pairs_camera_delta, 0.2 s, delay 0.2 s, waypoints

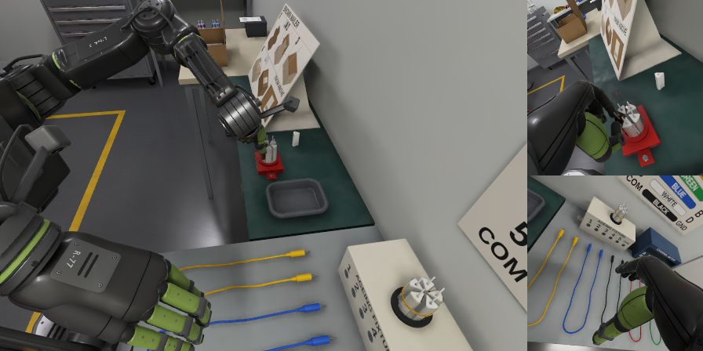R -129 151 314, 0 71 70, 100 6 -6, 96, tips 15 -12 123, 21 106 124, 4 106 125, -13 107 122, -28 104 102. L -5 -75 714, 24 60 76, 20 74 -64, 1, tips 18 -35 106, 19 -57 107, 7 -43 71, -10 -41 63, -21 -39 57. Base. Camera 512, 0 -71 -70

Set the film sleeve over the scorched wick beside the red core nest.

R: position x=+0 y=+0 z=+0 | L: position x=+0 y=+0 z=+0 grip=+5 thumb thumb_x=+0 thumb_y=+3 thumb_z=+1 index index_x=-1 index_y=-6 index_z=+0 middle middle_x=+0 middle_y=+0 middle_z=+4 ring ring_x=+0 ring_y=+0 ring_z=+3 little little_x=+0 little_y=+0 little_z=+3 | base forward=+0 left=-1 turn_left=+0.0
